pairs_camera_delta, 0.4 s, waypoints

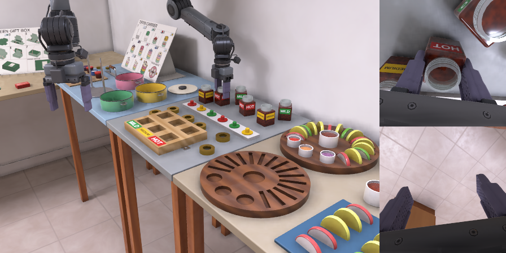R -338 -59 1023, 5 93 38, 98 2 -18, 94. L 140 -142 1553, 3 91 42, 47 35 -81, 50. Base. Camera 573, -3 -91 -42

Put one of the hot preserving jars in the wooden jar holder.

R: position x=+0 y=+0 z=+0 | L: position x=-6 y=-32 z=-24 rotation rx=+0.0 ry=-0.4 rz=-0.2 grip=-10 | base forward=+0 left=+0 turn_left=+0.0
